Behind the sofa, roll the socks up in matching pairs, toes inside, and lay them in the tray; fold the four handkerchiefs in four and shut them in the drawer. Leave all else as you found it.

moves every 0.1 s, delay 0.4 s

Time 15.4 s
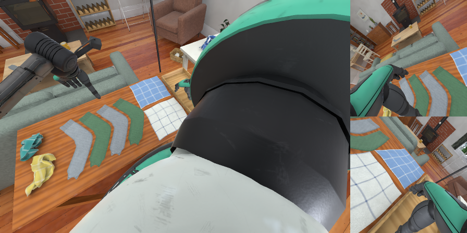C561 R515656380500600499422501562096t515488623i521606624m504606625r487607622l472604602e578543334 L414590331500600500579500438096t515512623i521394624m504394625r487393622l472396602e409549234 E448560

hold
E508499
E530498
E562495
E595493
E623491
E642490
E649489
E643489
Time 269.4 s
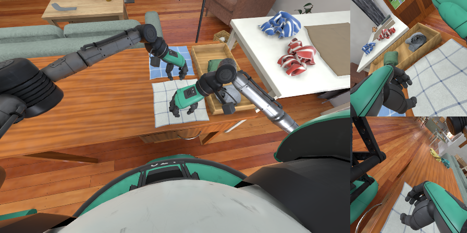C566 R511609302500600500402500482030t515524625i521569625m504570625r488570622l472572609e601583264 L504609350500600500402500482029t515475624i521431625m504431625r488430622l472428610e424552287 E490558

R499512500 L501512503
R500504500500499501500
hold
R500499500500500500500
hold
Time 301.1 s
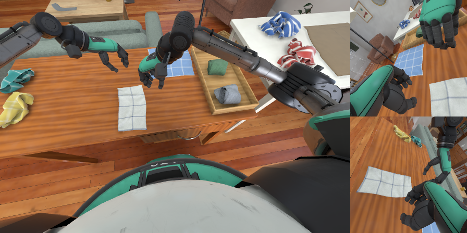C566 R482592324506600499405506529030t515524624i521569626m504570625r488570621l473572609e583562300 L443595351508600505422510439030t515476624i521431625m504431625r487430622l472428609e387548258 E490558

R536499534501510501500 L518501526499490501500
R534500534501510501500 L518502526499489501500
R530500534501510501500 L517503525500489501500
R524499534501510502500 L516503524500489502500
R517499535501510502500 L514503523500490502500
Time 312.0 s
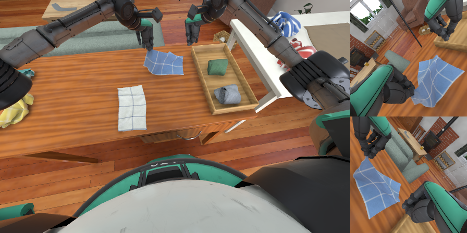C566 R519590386500600500444500583000t513546621i522547625m503550625r488551622l472553609e588556301 L473590377500600500477500403000t516456624i522447627m505453625r488453622l472451609e414544285 E490558

hold
Rt500497500i501503501
hold
hold
Rt499499501
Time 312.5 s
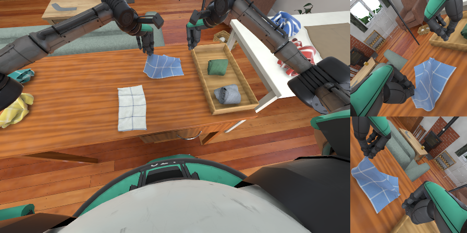C566 R521590378500600500444500583000t512545621i523548625m502551626r488551622l472553609e592557298 L474591370500600500477500403000t516456624i522447627m505453625r488453622l472451609e411544283 E490558

Rt500511496i499494498m501497498
Rt502522490i498487494m501493496
Rt503525487i497485493m501492496
Rt501514493i497494497m501494497
Rt499500501i499502501m502497499
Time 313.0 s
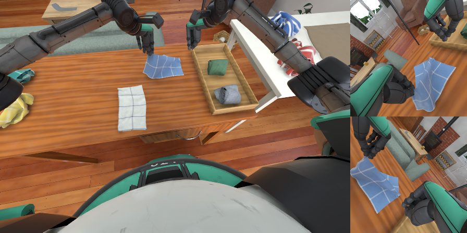C566 R520590378500600500443500582000t512543621i524550626m502551626r488551622l472553609e592557298 L474590370500600500477500403000t516456624i522447627m505453625r488453622l472451609e411544283 E490558

Rt500491504i504504501m502499499
Rt498488506i501506502m501500500
Rt497489504i501505501
Rt497489504
R500501502t497488504i502504502
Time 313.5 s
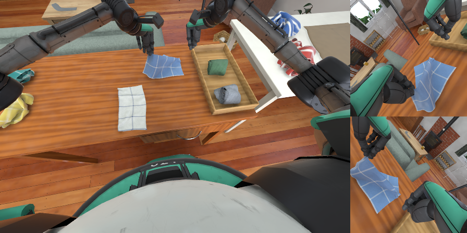C566 R520590379500600500443500582000t512554617i522544623m502551626r488551621l472553609e592557298 L474590370500600500477500403000t516456624i522447627m505453625r488453622l472451609e411544283 E490558

R497505508498499502500t496481504i503510503m500506500r499507501l499507501
R495509513497498504500t496471505i503521504m501515501r499513501l500512501
R494511515497498504500t496468505i503524503m500517501r499523502l500517500
R493511515498499504500t499478502i501518501m501515500r500515499
R492511514498499504500t501490501i500510499m501509499r501508499l501508499
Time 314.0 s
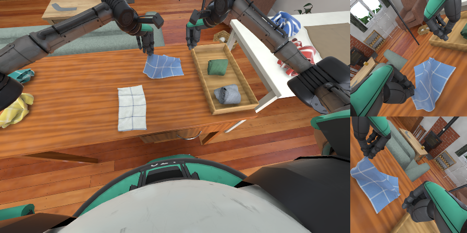C566 R520590379500600500443500583000t513553618i523547624m502551626r488551621l472553609e592557298 L474590370500600500477500403000t516456624i522447627m505453625r488453622l472451609e411544283 E490558

R493512512497498505500t502497501i499504499r501502499l501506500
R493512511497498505500t502500501i498501499
R492512510497499505500t502501500i497500499r500501500
R491513509497499505500t502501500i497500499
R491513509497499505500
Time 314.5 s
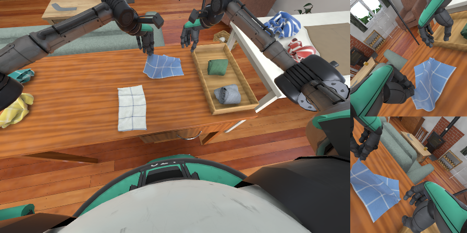C566 R517596386493600494441501581036t510520623i526572627m503570626r487572622l472571609e584558302 L474590370500600500477500403000t516456624i522447627m505453625r488453622l472451609e411544283 E490558

R491513508496500505500t502500501i499500500
R490514507496500506500t501500500
R490515507496500506500i499499500
R491513505497500505500t501501500
R494507503
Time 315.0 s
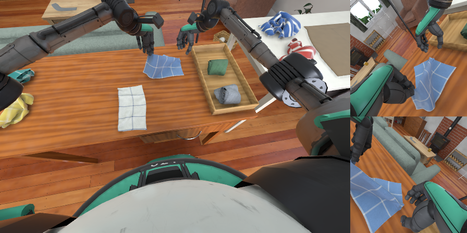C566 R512603391484598487438501579037t513520624i522573626m504572626r488573622l473575610e575559305 L474590370500600500477500403000t516456624i522447627m505453625r488453622l472451609e411544283 E490558

R498502501500500501500
hold
hold
hold
hold
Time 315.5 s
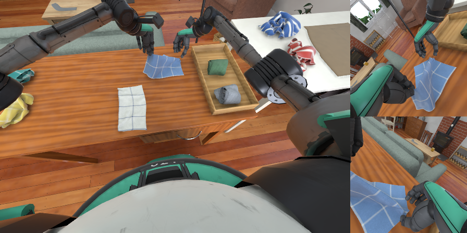C566 R507610393476595480438501578036t514521624i521572626m504572626r488573622l473575610e565559307 L474590370500600500477500403000t516456624i522447627m505453625r488453622l472451609e411544283 E490558

R501499499
hold
hold
hold
R498505499
R497510498
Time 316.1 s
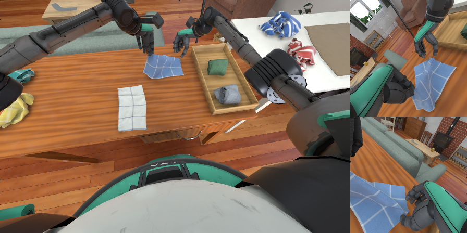C566 R507610393476595481438500578036t515521624i521572626m504572626r488573622l473575610e565559307 L474590370500600500477500403000t516456624i522447627m505453625r488453622l472451609e411544283 E490558

R496513498
R497512499
R496512499
R496512498
R498508499
hold
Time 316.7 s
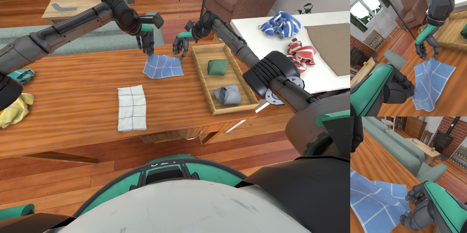C566 R506613393476595480438500578036t515521624i521572626m504572626r488573622l473575610e564560306 L474590370500600500477500403000t516456624i522447627m505453625r488453622l472451609e411544283 E490558

hold
hold
Rt500503500i500496500m500496500r500497500l500499500
Rt500505500i500494500m500494500r500494500l500497500
Ri500494500m500494500
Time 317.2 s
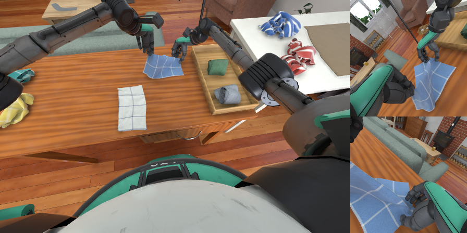C566 R505618392476595480438500578036t515521624i521572626m504572626r488573622l473575610e562562306 L474590370500600500477500403000t516456624i522447627m505453625r488453622l472451609e411544283 E490558

Rt500504500i500494500m500494500r500494500l500497500
Rt500504500i500494500m500494500r500494500l500496500
Rt500504500i500494500m500494500r500494500l500496500
Rt500504500i500494499m500494499r500494500l500496500
Rt500504500i500494499m500494499r500494500l500495500
Rt500504500i500494500m500494500r500494500l500495500
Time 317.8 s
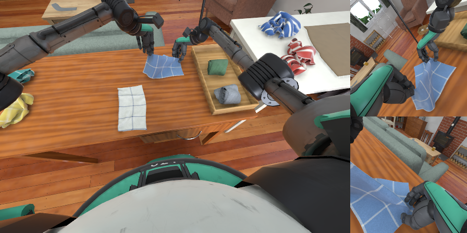C566 R505618392476595480438500578025t515526624i521566626m504566626r488567622l473572610e562562306 L474590370500600500477500403000t516456624i522447627m505453625r488453622l472451609e411544283 E490558

Rt500504500m500495500r500494500l500494500
Rt500504500i500496500m500495500r500494500l500494500
Rt500505500i500494500m500494500r500494500l500494500
Rt500505500m500495500r500494499l500494499
Rt500505500i500494499m500495500r500495499l500494499
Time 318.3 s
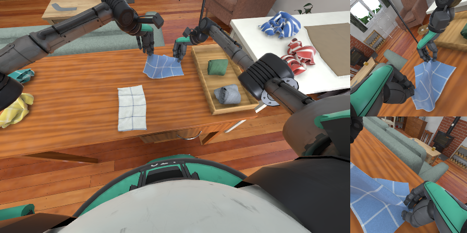C566 R505618392476595480438500578010t515532624i521557625m504556625r488557622l473565610e562562306 L474590370500600500477500403000t516456624i522447627m505453625r488453622l472451609e411544283 E490558

Rt500506500l500494500
hold
Rt501511497i499493498m501495498l500495500
Rt502519493i498489496m501493497
Rt503525490i498486494m501492496
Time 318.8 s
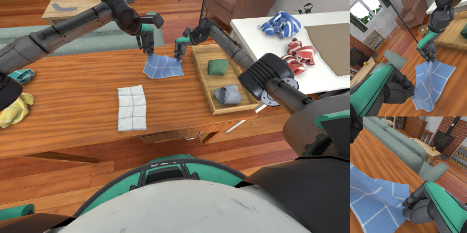C566 R505618392476595480438500578000t515536625i522551626m504550626r488548621l473556609e562562306 L474590370500600500477500403000t516456624i522447627m505453625r488453622l472451609e411544283 E490558

hold
hold
Ri495490496
hold
hold
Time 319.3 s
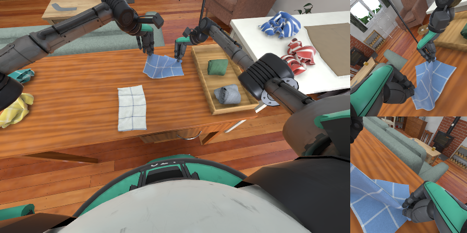C566 R505618392476595480438500578000t514537625i522549625m504548626r488547621l472549609e562562306 L474590370500600500477500403000t516456624i522447627m505453625r488453622l472451609e411544283 E490558

hold
hold
hold
hold
hold
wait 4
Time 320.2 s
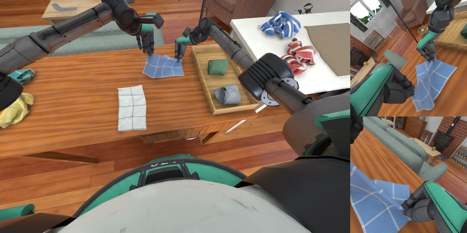C566 R505618392476595480438500578000t513538625i524546624m503549626r488547621l472549609e562562306 L474591370500600500477500403000t516456624i522447627m505453625r488453622l472451609e411544283 E490558

hold
hold
hold
hold
hold
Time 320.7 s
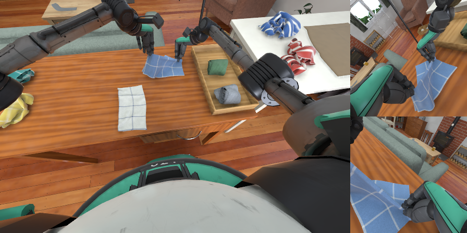C566 R505618392476595480438500578000t513538625i524546624m503549626r488547621l472549609e562562306 L474591370500600500477500403000t516456624i522446627m505453625r488453622l472451609e411544283 E490558

hold
hold
hold
hold
hold
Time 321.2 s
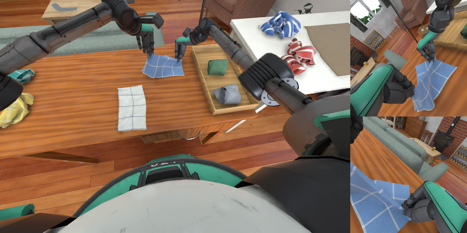C566 R505618392476595480438500578000t513538625i524546624m503549626r488547621l472549609e562562306 L474590370500600500477500403000t516456624i522447627m505453625r488453622l472451609e411544283 E490558

hold
hold
hold
hold
hold
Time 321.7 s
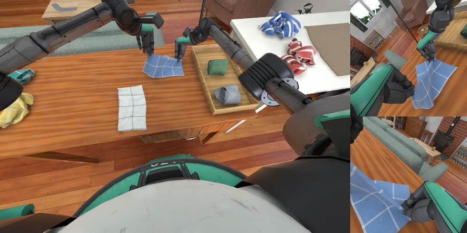C566 R505618392476595480438500578000t513538625i524546624m503549626r488547621l472549609e562562306 L474591370500600500477500403000t516456624i522446627m505453625r488453622l472451609e411544283 E490558

hold
hold
hold
hold
hold
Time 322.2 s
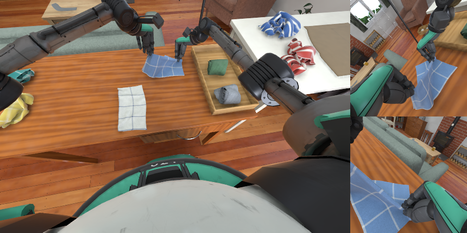C566 R505618392476595480438500578000t513538625i524546624m503549626r488547621l472549609e562562306 L474591370500600500477500403000t516456624i522446627m505453625r488453622l472451609e411544283 E490558

R501498499
R506491498501500498500 Lt502472486i497521491m500507496
R511483496502501497500 L501498499t502474488i497520492
R514479494503501497500 Lt502476489i497519492m500506497
R513479492503501497500e528498495 L501497498t502477489
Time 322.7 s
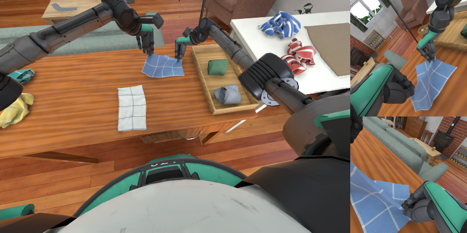C566 R505618392476595480438500578000t513538625i524546624m503549626r488547621l472549609e562562306 L474591370500600500477500403000t516456624i522446627m505453625r488453622l472451609e411544283 E490558

R512481491502501497500 Lt501477490i496518493
R511481490502501497500 L501498498500501500500t500477490i494514494
R509482489502501497500 L500499497t500478491
R508482489502501497500 L500499497
R508483487502501497500 L500499496i493514494
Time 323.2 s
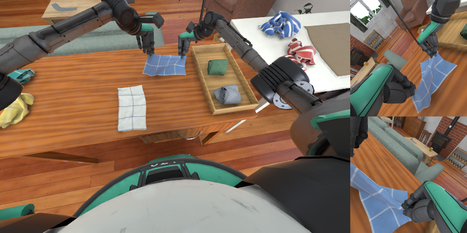C566 R510610390480597485439500579000t513538625i524546624m503549626r488547621l472549609e573562304 L474590369500600500477500403000t517456625i526449626m504453625r488453622l472451609e410544283 E490558

R508484486502501497500 L501499495
R508484484501500497500 L501499495t501480491e497496499
R507484483501500497500 L501499494i496516494
R507485481502501497500 L501498493
R506486480502501497500 L502500492
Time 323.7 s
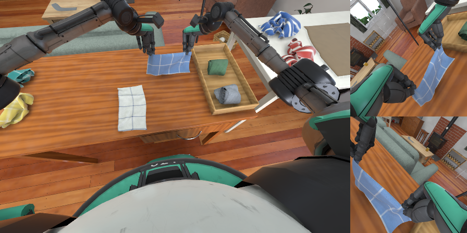C566 R515601385485598490441499581000t513538625i524546624m503549626r488547621l472549609e584561301 L474589368500600500476500403000t517455624i526448626m504452625r488453622l472451609e410544282 E490558

R506486479501501497500 L501500491
R505487479501501497500 L501499491
R502492486 L500499495
hold
L500500500t502481492
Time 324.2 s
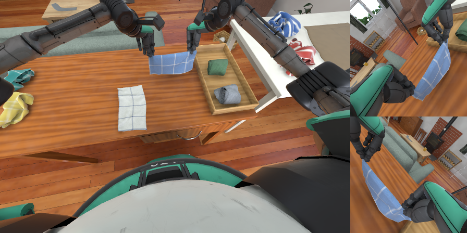C566 R520593376490599494443499582000t513538625i524546624m503549626r488547621l472549609e594559296 L475589365500600500476500403000t515455624i523447626m504453625r488453622l472451609e408543281 E490558

hold
hold
hold
hold
L500499499
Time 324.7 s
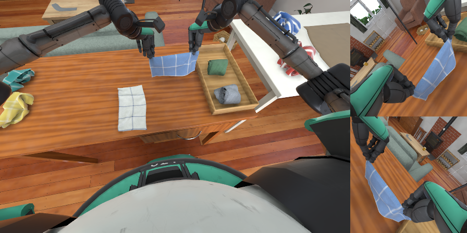C566 R521589371493600495443500582000t513538625i524546624m503549626r488547621l472549609e598558294 L475589363500600500476500403000t515455624i523447626m504453625r488453622l472451609e407543281 E490558

hold
hold
hold
hold
hold
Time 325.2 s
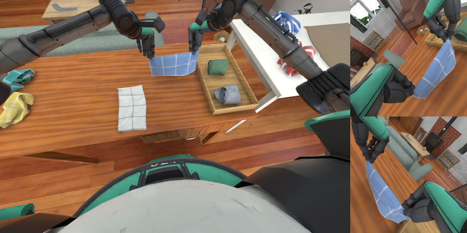C566 R521589371493600495443500582000t513538625i524546624m503549626r488547621l472549609e597558294 L475589362500600500476500403000t515455624i523447626m504453625r488453622l472451609e407543281 E490558

R498500491 L497501491
R496502483501499499500 L495503483
R495503479501499498500 L494504479500501500500
R495504479 L496504479
R498505480500499499500 L498505480
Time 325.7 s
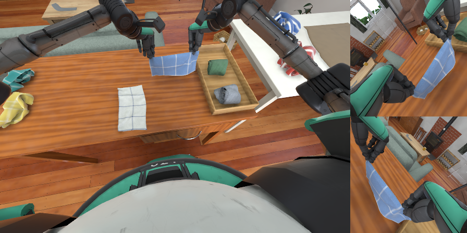C566 R521589371493600495443500582000t513538625i524546624m503549626r488547621l472549609e597558294 L475589362500600500476500403000t515455624i523447626m504453625r488453622l472451609e407543280 E490558

R500506481500499499500 L499506482
R501506482e511497492 L501507482
R502508482 L502508482
R503509482 L502510482e494501494
R503510482 L503510483500501500500
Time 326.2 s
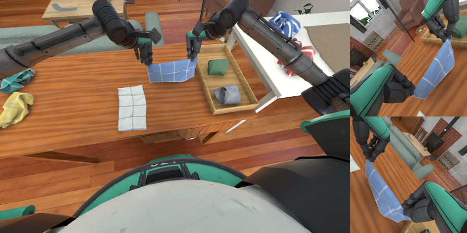C566 R519591361495600497442500582000t513539625i524546624m503549626r488547621l472549609e601559290 L474591353500600500475500403000t515455624i523447626m504453625r488453622l472451609e400545275 E490558

R503511483 L503510483
R504512483 L503512482
R503511483501500500500 L503512483
R503511483 L503511483501500500500
R503512483 L503511483
